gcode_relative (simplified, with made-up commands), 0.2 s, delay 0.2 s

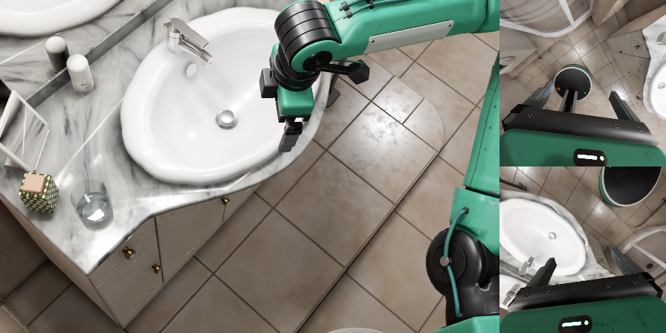R 351 -516 319, 0 -2 -100, -4 100 -2, 110. L 497 -64 377, 0 0 -100, 0 -100 0, 110. Camera 526 -69 1102, -13 -41 -90, -99 8 11

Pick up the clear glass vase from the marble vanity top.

T1 G91 G1 X7.2 Y-19.6 Z-24.7 A-4.0 B0.0 C6.7 S110.0
T2 G91 G1 X0.4 Y-0.2 Z0.0
